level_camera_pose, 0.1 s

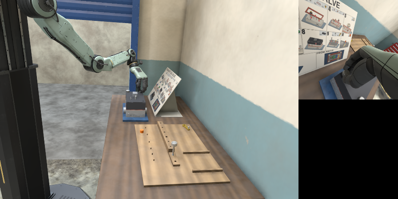R -32 404 1382, 1 100 0, 64 0 -76, 15, tips 19 37 148, 31 71 150, 8 72 150, -13 51 67. Base. Camera 1343, 2 32 95, 100 -7 0
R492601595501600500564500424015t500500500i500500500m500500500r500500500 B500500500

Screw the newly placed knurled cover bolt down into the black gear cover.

R492601595500600500560500420000t504517495i498493498m499493496r500499501
